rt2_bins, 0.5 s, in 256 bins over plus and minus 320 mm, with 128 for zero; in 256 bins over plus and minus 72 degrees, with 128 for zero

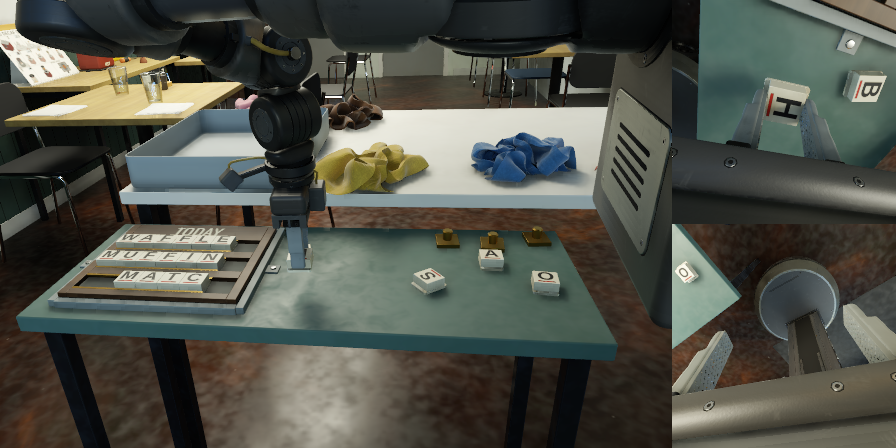R 322 -78 330, 0 0 -100, -26 -97 0, 110. L 358 514 71, 8 1 -100, 98 18 8, 33. Base. Camera -294 274 437, 87 24 -42, 25 -97 -5

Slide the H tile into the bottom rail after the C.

0 128 128 128 128 128 128 0 117 170 124 128 124 121 202 128 128 128
